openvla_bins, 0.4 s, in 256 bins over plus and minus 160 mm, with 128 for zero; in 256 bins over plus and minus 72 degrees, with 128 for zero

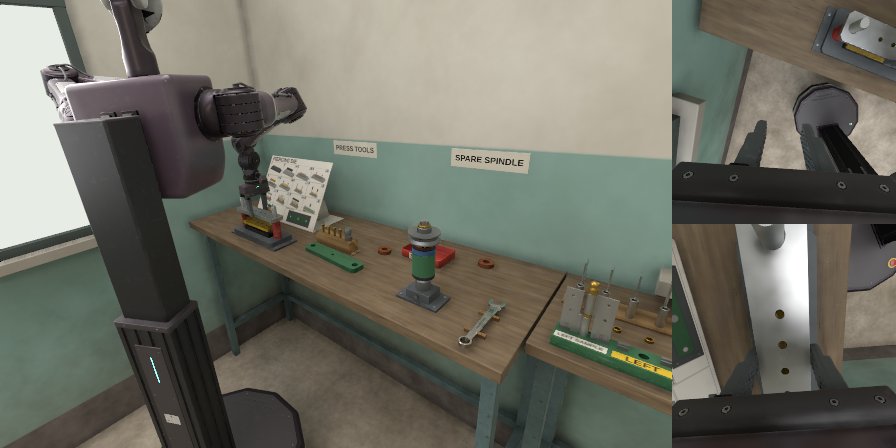R -314 -51 1387, 9 93 37, -69 32 -65, 56. L -597 -225 1336, 8 92 37, 86 12 -49, 38. Base. Camera 561, -8 -92 -37

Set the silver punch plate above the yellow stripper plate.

128 131 129 128 128 128 166 128 128 128 128 128 128 89 128 128 128
